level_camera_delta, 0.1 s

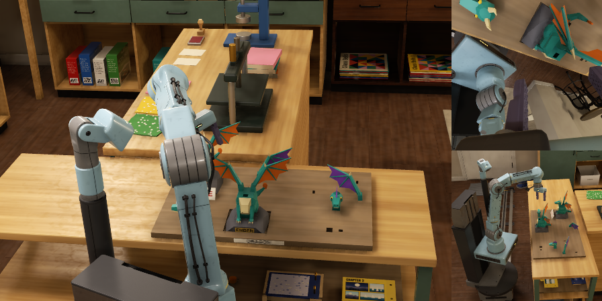R -110 846 1597, 31 95 -5, 81 -23 54, 64. Base. Camera 1073, -2 47 88, 100 4 0

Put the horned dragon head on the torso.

R469529495483456495500 B500500500
